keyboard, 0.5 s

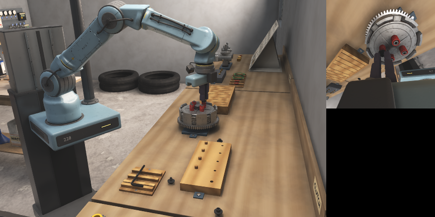R 132 346 1025, 0 100 0, -75 0 -67, 8. Base. Camera 460, -2 35 94, 100 5 0

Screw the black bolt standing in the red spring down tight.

> d1 s4 e60 x8
